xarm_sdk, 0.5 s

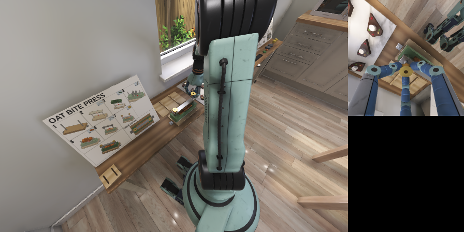R 245 -352 133, 1 1 -100, 7 100 1, 23, tips 0 -20 146, 17 9 146, -18 9 146. Base. Camera 27 150 628, 35 -48 -81, -81 -59 0
arm.set_servo_cartesian([244.7, -351.9, 132.7, 179.2, 0.4, 176.2])
arm.set_gripper_position(138)
arm.move_thumb(0.0, -19.5, 145.5)
arm.move_index(16.8, 9.4, 145.5)
arm.move_middle(-17.6, 9.1, 145.9)
base.move(0.0, 0.0, 0.0)

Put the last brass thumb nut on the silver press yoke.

arm.set_servo_cartesian([243.2, -352.2, 129.2, 179.5, 0.3, 176.1])
arm.set_gripper_position(48)
arm.move_thumb(0.0, -8.7, 140.4)
arm.move_index(3.3, 2.7, 138.8)
arm.move_middle(-3.2, 0.7, 137.9)
base.move(0.0, 0.1, 0.0)
